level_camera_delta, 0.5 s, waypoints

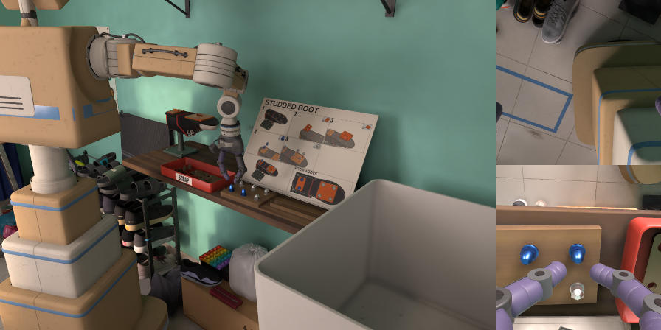R -49 458 1112, 1 100 9, -76 -5 65, 19, tips 0 -18 146, 0 18 146. L -741 543 1419, 0 100 0, 97 0 -26, 126, tips 0 75 146, 0 -74 147. Base. Camera 1269, 0 35 94, 100 0 0

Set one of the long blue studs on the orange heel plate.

R499529499490496501501t500500500i500500500 L500500500500500500500 B500500500
